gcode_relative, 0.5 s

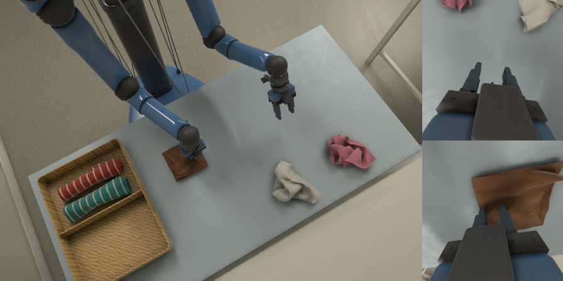R 547 -36 16, 0 0 -100, 0 -100 0, 30. L 601 357 101, 50 0 -86, -1 -100 0, 50. Base. Camera 932 -107 1318, -29 12 -95, 49 87 -4

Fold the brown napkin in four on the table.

T1 G91 G1 X0.6 Y0.1 Z-3.4 A0.0 B0.0 C0.0 S22.1
